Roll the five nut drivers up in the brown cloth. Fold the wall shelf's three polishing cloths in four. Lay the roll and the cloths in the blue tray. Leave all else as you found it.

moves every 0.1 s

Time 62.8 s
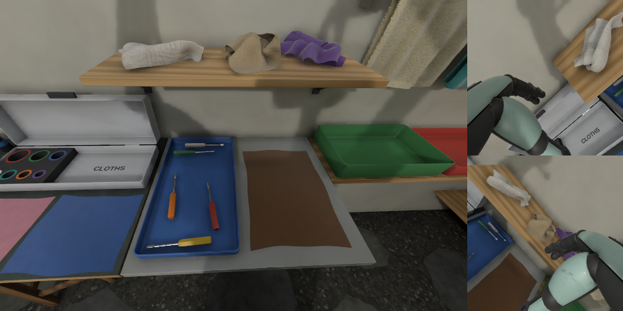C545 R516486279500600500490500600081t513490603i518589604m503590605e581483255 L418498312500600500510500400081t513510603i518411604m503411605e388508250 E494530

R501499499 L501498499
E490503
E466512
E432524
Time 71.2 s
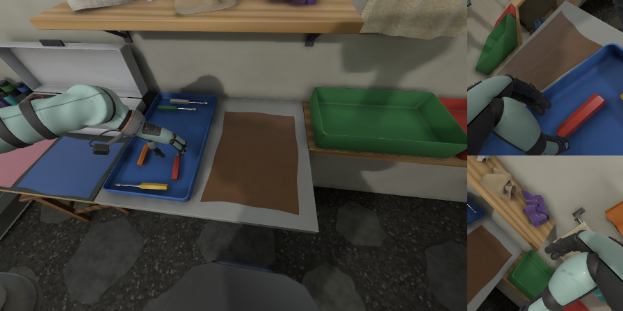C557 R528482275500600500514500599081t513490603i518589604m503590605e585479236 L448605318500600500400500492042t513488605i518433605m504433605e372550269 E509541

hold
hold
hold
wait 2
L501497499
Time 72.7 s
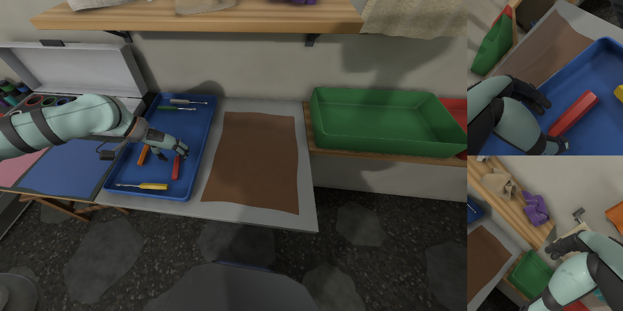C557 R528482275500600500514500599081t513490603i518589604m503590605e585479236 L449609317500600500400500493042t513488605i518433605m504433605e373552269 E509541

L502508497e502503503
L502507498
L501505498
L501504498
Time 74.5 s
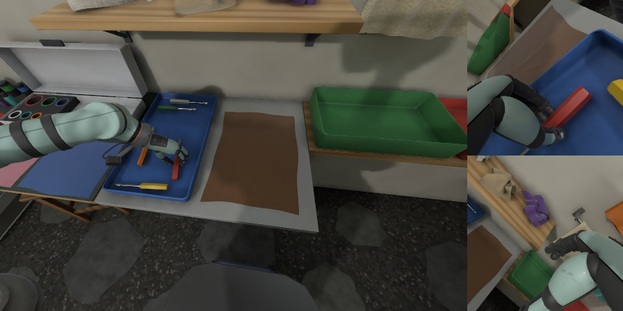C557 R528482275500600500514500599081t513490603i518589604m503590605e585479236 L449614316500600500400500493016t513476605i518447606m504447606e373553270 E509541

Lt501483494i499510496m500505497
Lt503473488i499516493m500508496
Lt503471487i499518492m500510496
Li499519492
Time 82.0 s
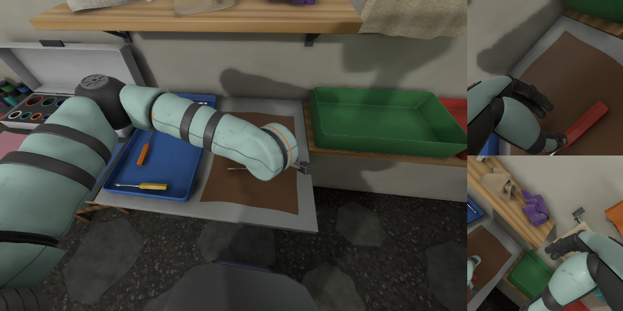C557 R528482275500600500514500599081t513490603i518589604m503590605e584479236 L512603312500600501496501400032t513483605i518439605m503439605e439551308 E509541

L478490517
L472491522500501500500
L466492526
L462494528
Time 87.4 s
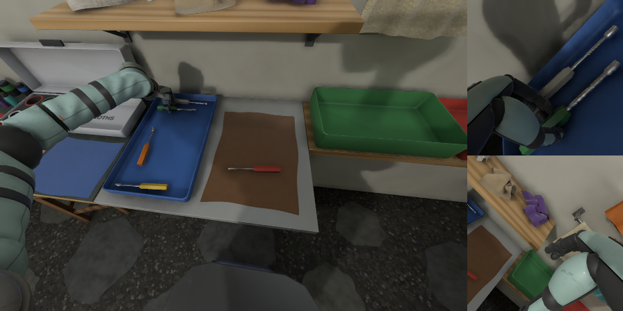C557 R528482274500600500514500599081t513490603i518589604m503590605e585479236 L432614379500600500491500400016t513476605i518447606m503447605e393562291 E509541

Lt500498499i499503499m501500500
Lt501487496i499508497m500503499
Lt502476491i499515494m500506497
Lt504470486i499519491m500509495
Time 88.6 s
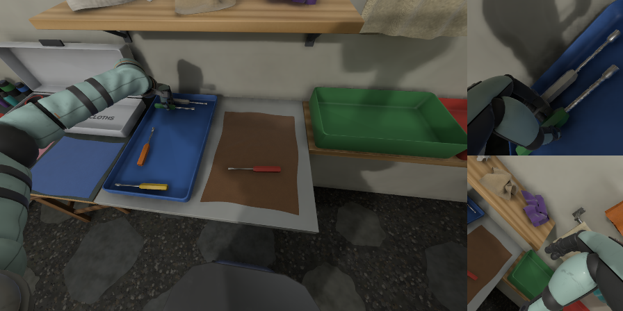C557 R528482274500600500514500599081t513490603i518589604m503590605e585479235 L431610378500600500491500400013t511474604i515448605m503449605e392561291 E509541

L502473496500499500500m501509496
L504475493
L507484489t501471487i503522491m501505498
L512490484
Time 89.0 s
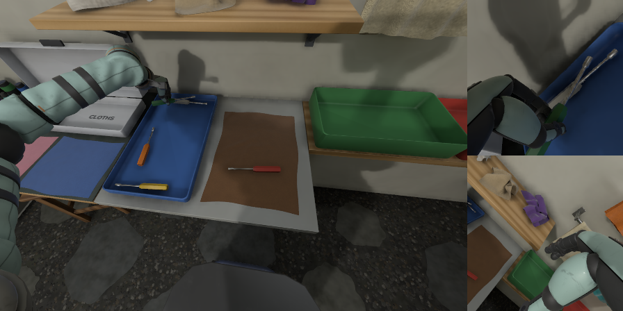C557 R528482274500600500514500599081t513490603i518589604m503590605e585479236 L434602375500600500492500400012t517473604i517447606m503450604e390556290 E509541

L518492479500501500500t498472487
L524493474
L528494470m500508496
L532495468
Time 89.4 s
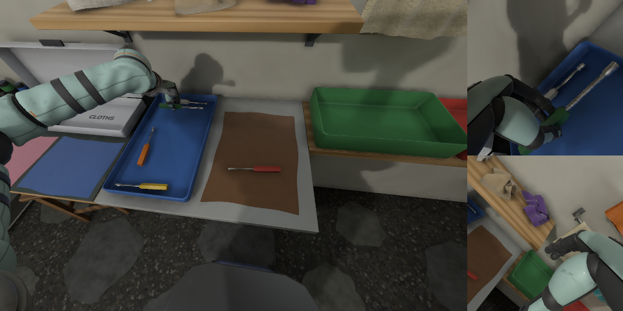C557 R528482274500600500514500599081t513490603i518589604m503590605e585479236 L445600364500600501491501400013t511473604i520448606m503447605e388554288 E509541

L535495466
L535496465t506473488m500511495
L535497465499501500500
L535497465
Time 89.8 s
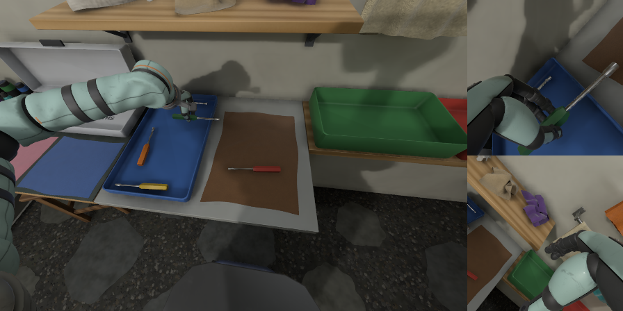C557 R528482275500600500514500599081t513490603i518589604m503590605e585479236 L460599348500600500490500400013t512473604i520448606m503447605e390554290 E509541

L532498467
L531498468
L531499467
L532499465
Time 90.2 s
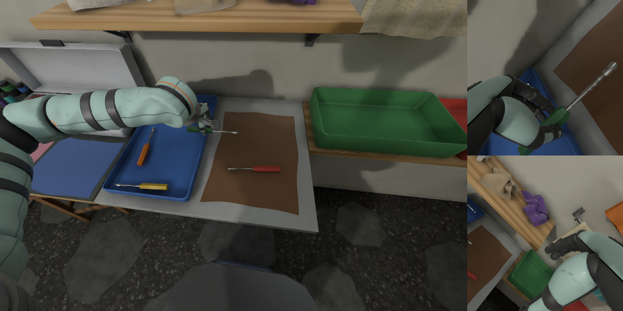C557 R528482275500600500514500599081t513490603i518589604m503590605e585479236 L474599334500600500490500400013t512473604i520448606m503448605e397554295 E509541

L533500464
L534501463
L534501463
L532502465
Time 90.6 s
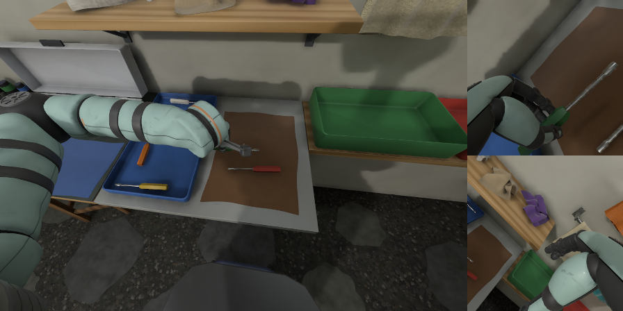C557 R528482275500600500514500599081t513490603i518589604m503590605e585479236 L489600318500600500490500401013t512473604i520448606m503448605e410554302 E509541

L529503468
L524504473
L518505478500500499500t506472487
L511508485
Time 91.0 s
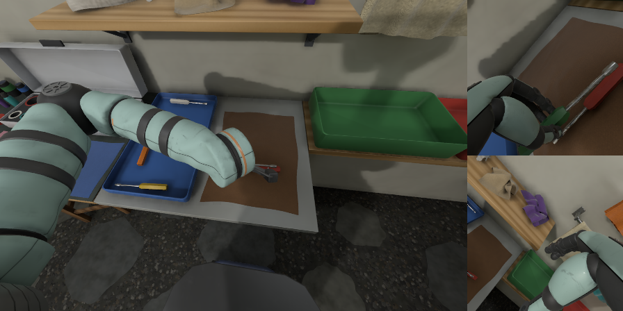C557 R528482275500600500514500599081t513490603i518589604m503590605e584479236 L498603307500600500490500401013t513473604i520448606m503448605e424553307 E509541

L505512492
L501516496
L500517498
L499512499
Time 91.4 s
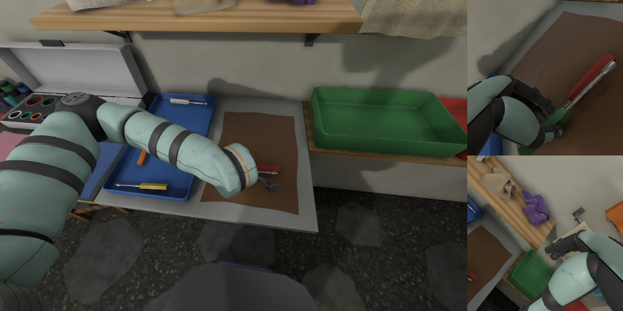C557 R528482275500600500514500599081t513490603i518589604m503590605e585479236 L499611306500600500490500401013t513473604i520448606m503448605e426558307 E509541

L499505498
hold
hold
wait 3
L499499500
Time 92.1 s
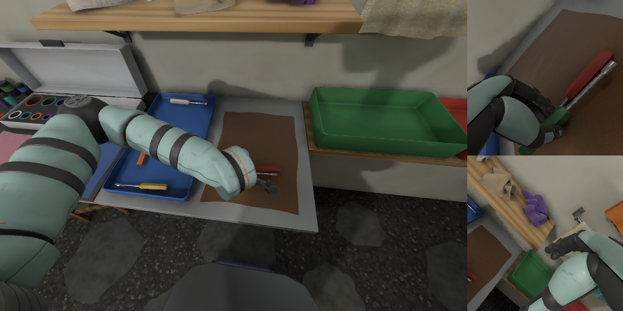C557 R528482275500600500514500599081t513490603i518589604m503590605e585479236 L499611306500600500490500401013t513473604i520448606m503448605e426560306 E509541

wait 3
L500499499
hold
L500499499
hold
L500499499
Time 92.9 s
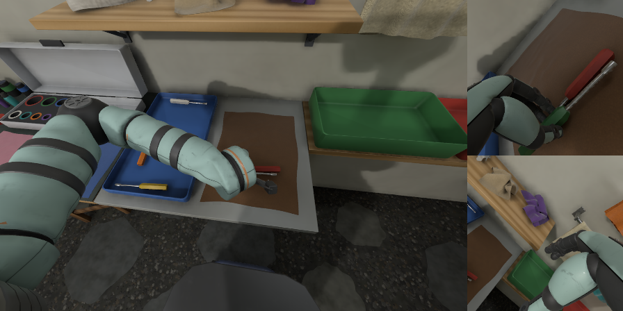C557 R528482275500600500514500599081t513490603i518589604m503590605e585479236 L499612306500600500490500401013t513473604i520448606m503448605e426560306 E509541

Li497522489
Lt504478492i497517493m501507497
Lt501492498i499506498m500502499
Lt500501500i501499500m500499500
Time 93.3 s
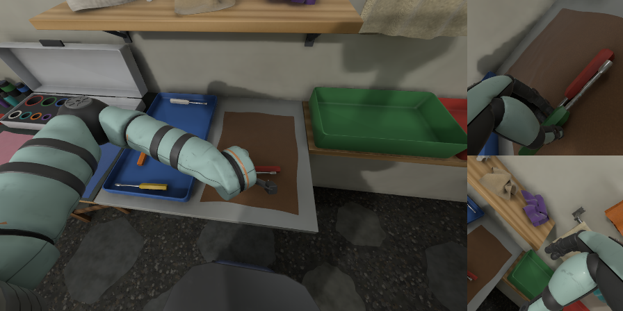C557 R528482275500600500514500599081t513490603i518589604m503590605e585479236 L499612306500600500490500401014t513475605i518448606m503448605e426560306 E509541

Li502499500m500498500
Lt500501499i501498500m500498500
Lt500501500i501498500m500497500
Lt500505500i500494500m500495500
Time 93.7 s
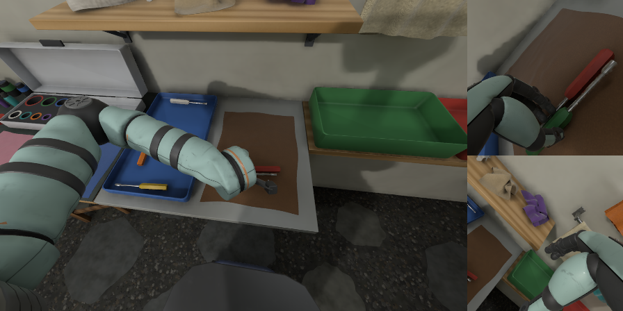C557 R528482275500600500514500599081t513490603i518589604m503590605e585479236 L499612306500600500490500401018t513476604i519445606m503445605e426560306 E509541

Lt500508500i499492499m500492500
Lt500506500m500495500
Li499497500
hold
hold
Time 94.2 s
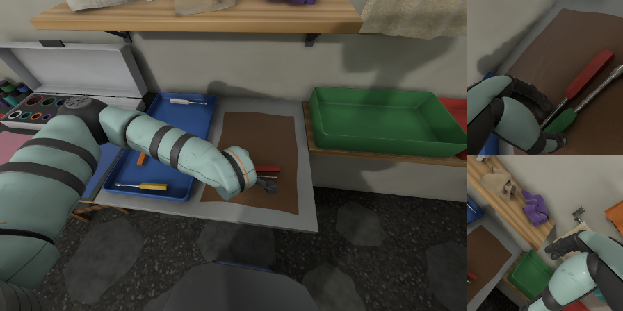C557 R528482275500600500514500599081t513490603i518589604m503590605e585479236 L499612306500600500490500401032t513483604i518438605m503439605e426560306 E509541

L500489499
L500480499
L499478500500501501500m501499500
L497480502500504501500
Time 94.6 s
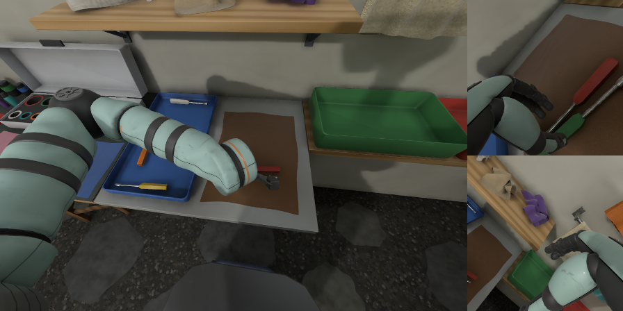C557 R528482275500600500514500599081t513490603i518589604m503590605e585479236 L499607306500600500490500401032t513483604i518438606m503439605e426555307 E509541

L492484503500509500500
L487489504500512500500
L482492506500514500500
L478493507500514500500
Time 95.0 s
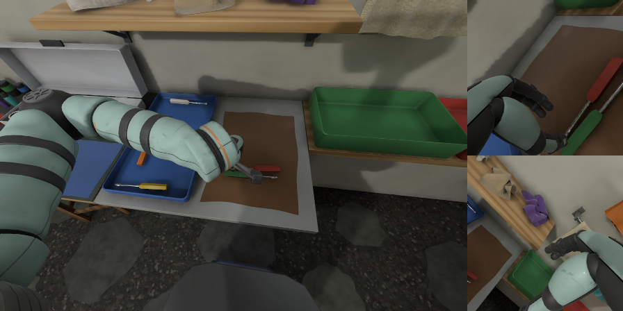C557 R528482275500600500514500599081t513490603i518589604m503590605e585479236 L493601309500600500472500404033t513483604i518438606m504438605e414555304 E509541

L474494507500514500500
L471494507500514500500
L469494508500514500500
L468495508500514500500
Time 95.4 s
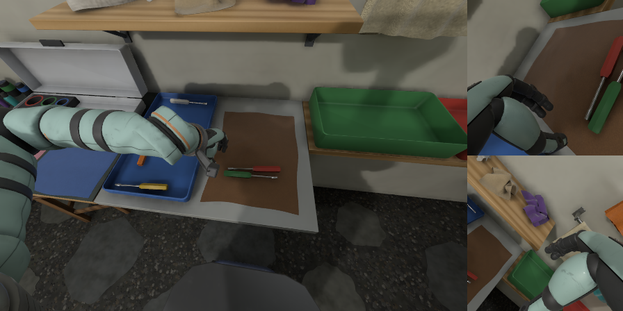C557 R528482275500600500514500599081t513490603i518589604m503590605e585479236 L481598313500600500452500412033t513483604i518438606m504438605e395555294 E509541

L466496509500514500500
L466497509500515501500
L467498508500515501500
L469498507500514500500
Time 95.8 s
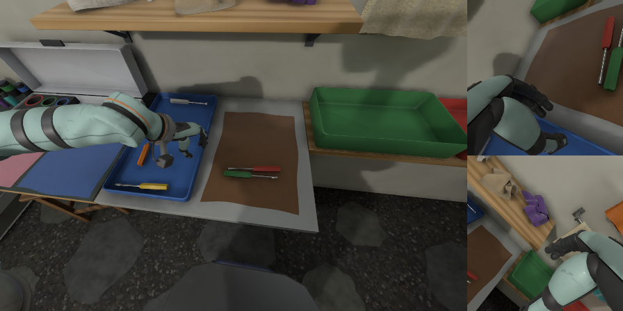C557 R528482275500600500514500599081t513490603i518589604m503590605e585479236 L466598317499600500434499425033t513483604i518438606m504438605e379550279 E509541

L472498507500514500500
L473498506500515500500
L474499506500514500500
L475500506500514501500
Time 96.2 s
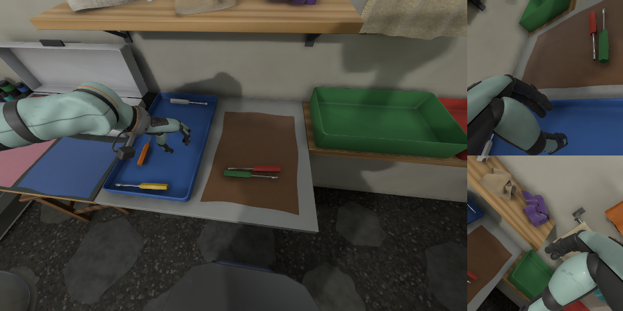C557 R528482275500600500514500599081t513490603i518589604m503590605e585479236 L455597320500600500421500439033t513483604i518438606m504438605e372544268 E509541

L475500506500515501500
L475501505500515500500
L476502505500514500500
L476503505500514501500
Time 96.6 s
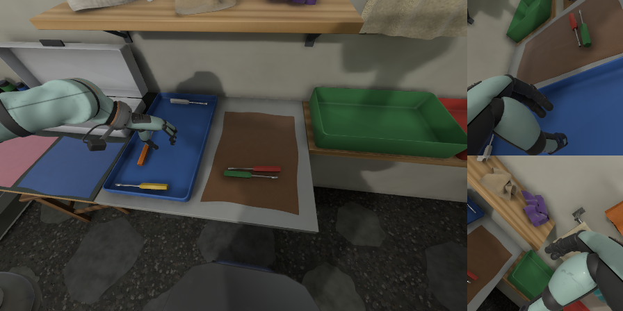C557 R528482275500600500514500599081t513490603i518589604m503590605e585479236 L442599323500600499409500460033t513483604i518438606m504438605e370542264 E509541

L475503505501515501500
L476503505501515500500
L476504504500514500500
L476505504500514501500
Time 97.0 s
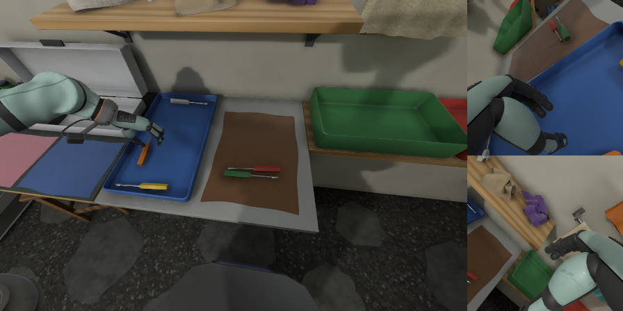C557 R528482275500600500514500599081t513490603i518589604m503590605e585479236 L431601326500600500402500481033t513483604i518438606m504438605e370543263 E509541

L478505504500513501500
L481504503500511500500
L485503502500509500500
L490502501500507501500
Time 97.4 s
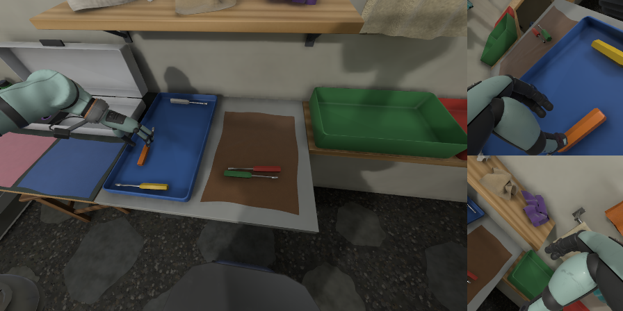C557 R528482275500600500514500599081t513490603i518589604m503590605e585479236 L423603327500600500400500497033t513483604i518438606m504438605e370546264 E509541

hold
hold
hold
L500498499
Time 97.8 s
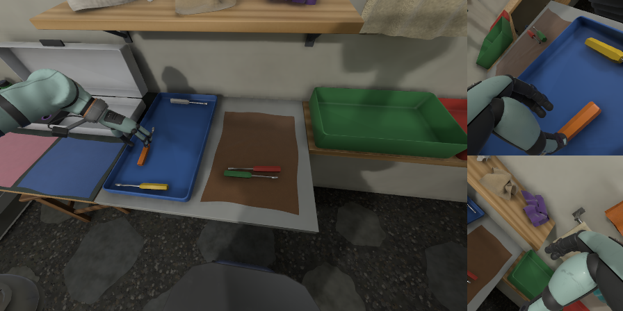C557 R528482275500600500514500599081t513490603i518589604m503590605e585479236 L421604328500600500400500501033t513483604i518438606m504438605e370547265 E509541

L500499499
L500501499
L501503499
L501505499
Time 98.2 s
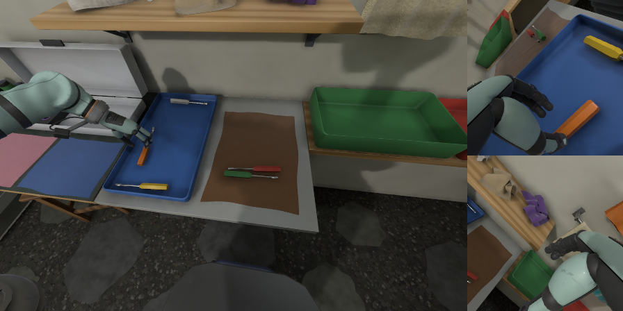C557 R528482275500600500514500599081t513490603i518589604m503590605e585479236 L421606328500600500400500501033t513483604i518438606m504438605e370548265 E509541

L501508499
L500510499500501500500
L500510500
L501510500
